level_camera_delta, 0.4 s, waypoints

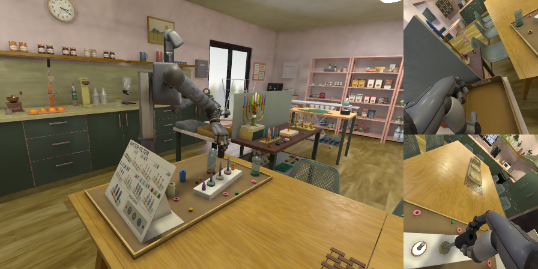R 118 370 1088, 0 100 -1, 46 -1 -89, 29, tips 15 24 124, 24 67 126, 6 68 125, -10 42 56, -22 42 51. L 137 343 1908, 0 100 0, -92 0 38, 28, tips 16 -17 107, 16 -77 108, 6 -44 74, -10 -41 66, -21 -39 59. Base. Camera 1361, 1 27 96, 100 -3 0

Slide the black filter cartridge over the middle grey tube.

R501561503502499496485t501512497i499493498m500495498r500500500l501499501 L500500500500500500499t500500500i500501500m500500500r500500500l500500500
